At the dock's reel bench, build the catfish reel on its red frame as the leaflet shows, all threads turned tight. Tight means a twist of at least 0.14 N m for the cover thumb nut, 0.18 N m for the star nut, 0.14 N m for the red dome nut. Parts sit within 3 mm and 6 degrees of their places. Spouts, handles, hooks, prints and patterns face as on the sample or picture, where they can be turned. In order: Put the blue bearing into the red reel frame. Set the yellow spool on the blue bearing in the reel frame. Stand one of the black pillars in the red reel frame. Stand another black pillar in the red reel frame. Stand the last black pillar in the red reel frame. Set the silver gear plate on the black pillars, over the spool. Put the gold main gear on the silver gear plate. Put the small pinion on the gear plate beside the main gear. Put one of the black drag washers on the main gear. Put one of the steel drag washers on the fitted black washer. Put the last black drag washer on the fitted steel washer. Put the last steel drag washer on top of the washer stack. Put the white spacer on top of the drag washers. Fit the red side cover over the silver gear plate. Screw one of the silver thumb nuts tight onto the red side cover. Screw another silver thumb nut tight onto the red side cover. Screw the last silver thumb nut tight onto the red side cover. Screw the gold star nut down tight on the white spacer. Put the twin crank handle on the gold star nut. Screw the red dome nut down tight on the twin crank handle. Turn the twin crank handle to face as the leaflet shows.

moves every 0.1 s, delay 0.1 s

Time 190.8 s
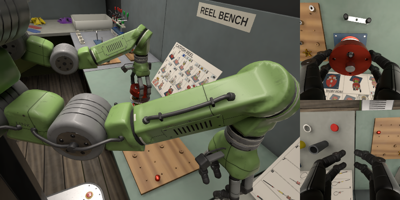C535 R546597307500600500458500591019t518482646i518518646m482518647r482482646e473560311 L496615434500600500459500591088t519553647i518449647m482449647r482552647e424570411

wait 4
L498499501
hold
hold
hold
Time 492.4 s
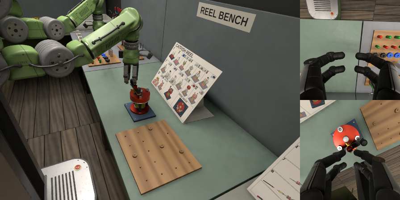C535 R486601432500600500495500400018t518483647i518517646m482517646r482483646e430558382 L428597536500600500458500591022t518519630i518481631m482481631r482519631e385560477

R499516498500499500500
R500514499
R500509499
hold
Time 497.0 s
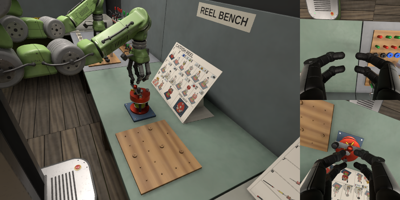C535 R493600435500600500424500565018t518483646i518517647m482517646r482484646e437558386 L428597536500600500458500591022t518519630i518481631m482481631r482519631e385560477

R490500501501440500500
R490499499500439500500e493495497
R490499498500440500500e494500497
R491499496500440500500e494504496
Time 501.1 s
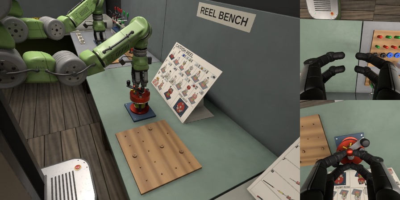C535 R495608432500600500479500598012t518485646i518514646m482506643r482495643e437568386 L428597536500600500458500591022t518519630i518481631m482481631r482519631e385560477

R499499494500532500500t500513495i500483493m500491496r500508497
R499499497500512500500t500512495m500492496
hold
Ri500484493r500507496
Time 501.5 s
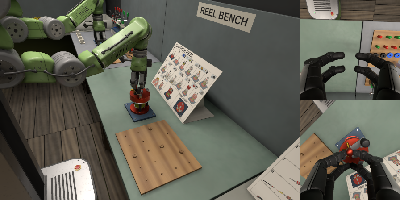C535 R495608430500600500518500598012t518485646i518514646m482506643r482494643e437568384 L428597536500600500458500591022t518519630i518481631m482481631r482519631e385560477

Rm500493497r500507497
R499497500500498500500t500507497i500490496m500496498r500504498
R499490500500493500500t500502500i500497500m500499500r500501500
R500484501500489500500t500499500i500501500m500501500r500499500
R499482500500492500500t500498500i500502500m500501500r500499500
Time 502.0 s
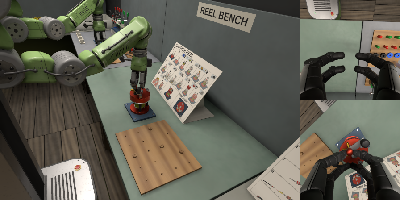C535 R495606431500600500513500599013t518485646i518514646m482507644r482494643e437567385 L428597536500600500458500591022t518519630i518481631m482481631r482519631e385560477

R499485499500496500500i500505500m500506501r500493501
R499491499m500507502r500492502
R500497500500492500500i500502500m500507502r500492502
R499500504500470500500m500505502r500495502
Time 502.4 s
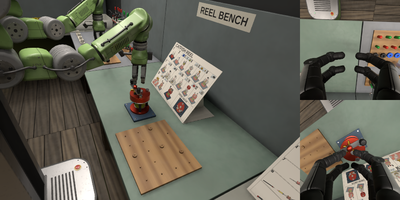C535 R495600431500600500505500600017t518483646i518516646m482511645r482489644e437562385 L428597536500600500458500591022t518519630i518481631m482481631r482519631e385560477

R498500507500450500500m500504501r500497501
R496499507500442500500r500498501
R493499506500440500500
R491499505500440500500
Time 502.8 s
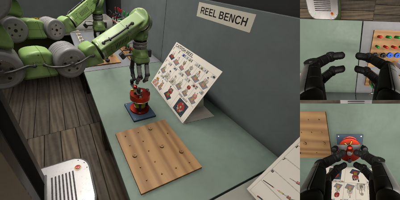C535 R494600434500600500446500584017t518483646i518517646m482517646r482484646e437559386 L428597536500600500458500591022t518519630i518481631m482481631r482519631e385560477

R491500504500440500500
R490500502500440500500
R490499499501440500500e494498497
R490499496501440500500e494503496
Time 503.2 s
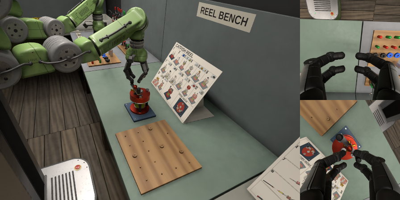C535 R491600436500600500401500510017t518483646i518517646m482517646r482483647e434555386 L428597536500600500458500591022t518519630i518481631m482481631r482519631e385560477

R491499495500440500500e495505496
R492499494500440500500e495506497 Le501499501
R493500492500440500500e496507496 Le501498500
R495500491500440500500e496503495
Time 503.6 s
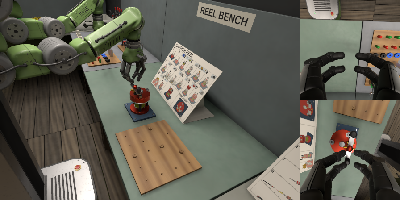C535 R487600434500600500430500429017t518483646i518517646m482517646r482483647e432557384 L428597536500600500458500591022t518519630i518481631m482481631r482519631e385560477

R497499491500447500500e497502495
R499499494500469500500e499501498
R499500497e500502500 Le501499501
hold
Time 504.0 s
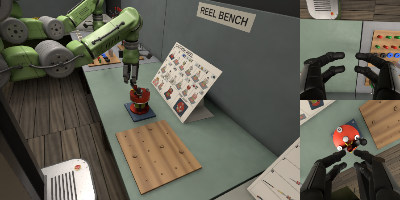C535 R486600431500600500493500400017t518483646i518517646m482517646r482483647e430558382 L428597536500600500458500591022t518519630i518481631m482481631r482519631e385560477

hold
R500506499
R500513499500500500500
R499516499
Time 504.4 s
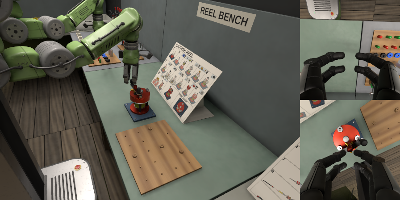C535 R486601431500600500494500400017t518483646i518517646m482517646r482483647e430559382 L428597536500600500458500591022t518519630i518481631m482481631r482519631e385559477

R499515498
R499510498
R500503499
hold
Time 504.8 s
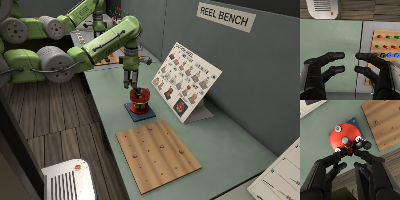C535 R486608431500600500494500400017t518483646i518517646m482517646r482483647e430563381 L428597536500600500458500591022t518519630i518481631m482481631r482519631e385559477

R499499499500499500500
hold
hold
R500499499501501500500t500502500i500498500m500498500r500503500
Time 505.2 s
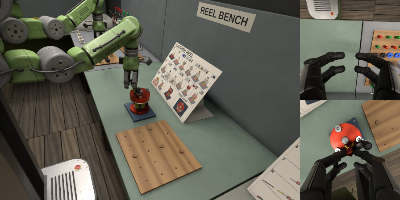C535 R486608431500600500495500400018t518483646i518517646m482517646r482483647e430563381 L428597536500600500458500591022t518519630i518481631m482481631r482519631e385559477

Rt500503499i500497499m500496499r500504499
R499500499500503500500t500511496i500484494m500484494r500516494
R499500500500508500500t501520490i500471485m500471485r500529485
R500499503500525500500t501526487i500465480m500468481r500532480
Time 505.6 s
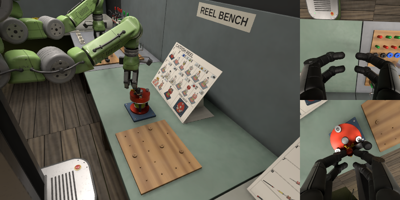C535 R486608431500600500493500400014t518485646i518515646m482512645r482488645e430563381 L428597536500600500458500591022t518519630i518481631m482481631r482519631e385559477

R502499505500543500500t500523488i500468482m500477486r500523486
R503499506500552500500t500522489i500469483m500479488r500521487
R505499506500554500500t500520490i500471485m500481489r500520489
R506499505500554500500t500519491i500473486m500482490r500518490e508503507
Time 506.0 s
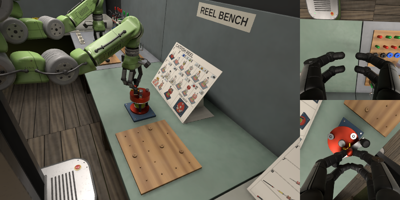C535 R486608434500600500442500419011t518486646i518514645m482505642r482495642e432566383 L428597536500600500458500591022t518519630i518481631m482481631r482519631e385559477

R506498503500554500500i500473487m500483491r500517491
R507499501500554500500t500518492i500474487m500484492e507499505
R508499500500554500500t500518492i500475488r500516492e506499504
R507499498500554500500t500517492i500476488m500485492r500515492e507500503 Le501499501
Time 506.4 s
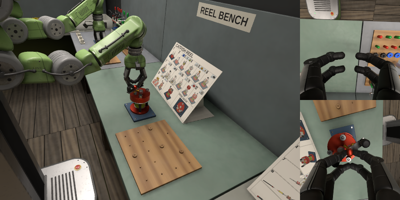C535 R490608436500600500401500485011t518486646i518514646m482505642r482495643e435567386 L428597536500600500458500591022t518519630i518481631m482481631r482519631e385559477

R507499496500554500500t500516493i500476489m500486493e506501502 Le501498501
R507499495500554500500i500477489r500514493
R506499494500554500500i500478490m500487494r500513493e504500500 Le502503502
R504499493500554500500t501515493e501497499
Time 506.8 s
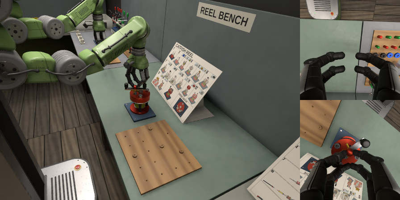C535 R493608435500600500421500561012t518486646i518514646m482506643r482495643e437568387 L428597536500600500458500591022t518519630i518481631m482481631r482519631e384559476

R503499491500554500500i500479491m500488494r500512494e500498498
R502499491500554500500e500500497
R500499491500550500500t500514494e499499497
R499499494500532500500i500480491m500489495e499499498
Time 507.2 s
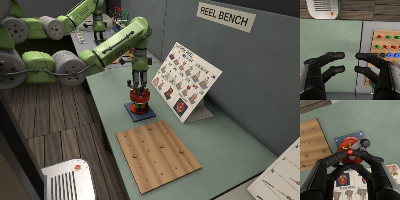C535 R495608432500600500489500599012t519486646i518514646m482506643r482495643e437567385 L428597536500600500458500591022t518519630i518481631m482481631r482519631e385560477

Rr500511495e501500500
R499499499500502500500
hold
Ri501481491m500490495
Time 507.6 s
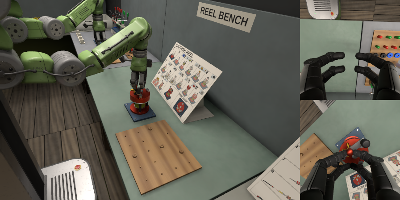C535 R495608430500600500518500598012t518486646i518514646m482506643r482495643e437567384 L428597536500600500458500591022t518519630i518481631m482481631r482519631e385560477

R499496500500497500500t500508497i500488495m500494497r500506497
R500490500500492500500t500501500i500498500m500499500r500501500
R500483501500490500500t500499500i500501500m500501500r500499500
R499481500500493500500t500498500i500502500m500501500r500499500
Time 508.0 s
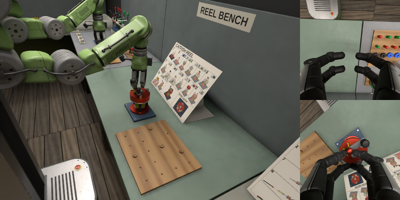C535 R495605431500600500510500599009t518487646i518512646m482507643r482494644e437566385 L428597536500600500458500591022t518519630i518481631m482481631r482519631e385560477

R498486499500496500500i500504501m500506501r500494501
R499492499m500507502r500492502
R500497500500492500500i500502500m500507502r500492502
R500499503500472500500m500505502r500494502
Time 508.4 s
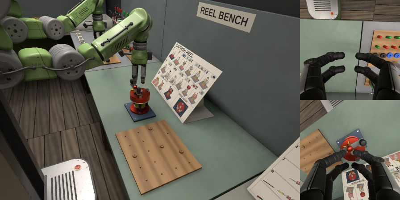C535 R495600431500600500504500600016t518483646i518516646m482512645r482488645e437562385 L428597536500600500458500591022t518519630i518481631m482481631r482519631e385560477

R498500506500455500500i500501500m500504501
R496500507500448500500
R494500506500447500500
R493499505500448500500t500499500
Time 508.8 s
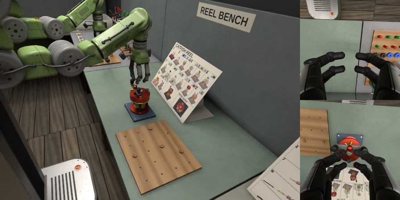C535 R494600434500600500442500581017t518483646i518517646m482517646r482484646e437559386 L428597536500600500458500591022t518519630i518481631m482481631r482519631e385560477

R492499503500448500500r500499500
R492500502500447500500
R491499501501447500500
R491499499501448500500e495502498 Le501499501
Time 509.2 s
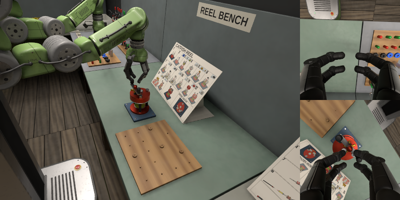C535 R491600436500600500401500517018t518483646i518517646m482517646r482483646e435555386 L428597536500600500458500591022t518519630i518481631m482481631r482519631e385560477

R491499497500448500500e496505498
R492500495500448500500
R493499494500447500500
R493500493500447500500
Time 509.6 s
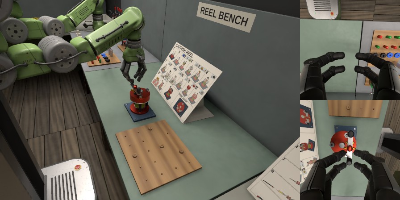C535 R488600435500600500418500442018t518482646i518517646m482517646r482483646e432555384 L428597536500600500458500591022t518519630i518481631m482481631r482519631e385559477

R494499492500447500500
R496500491500447500500
R498500492500456500500
R499500495500476500500
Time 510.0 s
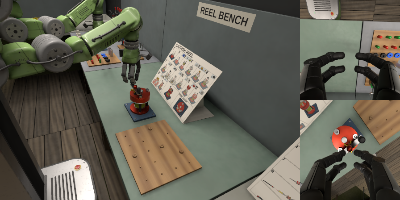C535 R486600432500600500482500402018t518482646i518517646m482517646r482483646e430554381 L428597536500600500458500591022t518519630i518481631m482481631r482519631e385559477

hold
hold
R499513499
R499525499
